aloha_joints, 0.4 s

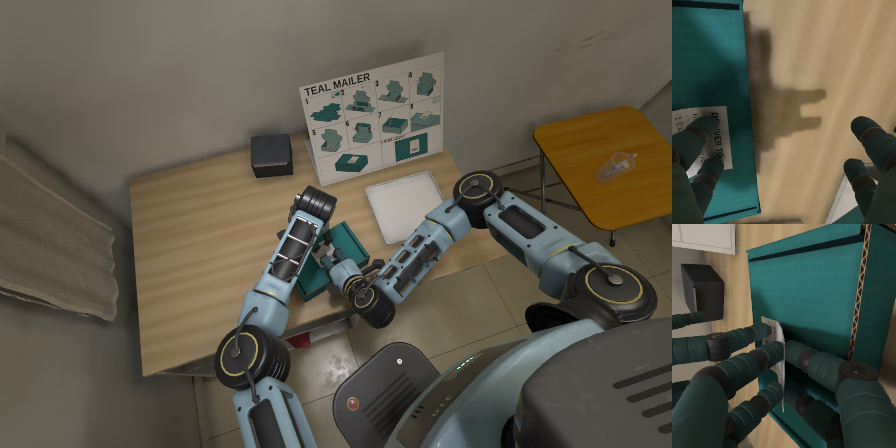R joints 65 23 -105 115 11 -94 -72, 457 -41 893, 76 -9 -64, -64 7 -76, 0, tips 18 -6 130, 19 6 130, -19 4 131, -19 -7 130. L joints 71 -1 -82 60 56 -78 -125, 565 -54 897, 27 -3 -96, 96 -11 27, 99, tips 19 58 131, 19 -58 131, -19 -57 131, -19 58 131. Torso joints 736. Base. Camera 224 117 1701, 34 -26 -90, -62 -79 -1
[1.232, -0.015, -1.437, 1.052, 0.981, -1.355, -2.177, 0.89, 0.019, 0.058, 0.131, 0.019, -0.058, 0.131, -0.019, -0.057, 0.131, -0.019, 0.058, 0.131, 1.143, 0.395, -1.830, 2.008, 0.189, -1.648, -1.255, 0.00, 0.018, -0.006, 0.130, 0.019, 0.006, 0.130, -0.019, 0.004, 0.131, -0.019, -0.007, 0.130, 0.736, 0.000, 0.000, 0.000]

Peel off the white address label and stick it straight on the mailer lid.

[1.217, -0.023, -1.445, 1.032, 0.973, -1.333, -2.180, 0.89, 0.019, 0.058, 0.131, 0.019, -0.058, 0.131, -0.019, -0.058, 0.131, -0.019, 0.058, 0.131, 1.144, 0.396, -1.829, 2.007, 0.190, -1.645, -1.257, 0.00, 0.018, 0.004, 0.126, 0.019, -0.007, 0.124, -0.019, -0.011, 0.123, -0.019, 0.008, 0.122, 0.735, 0.000, 0.000, 0.000]
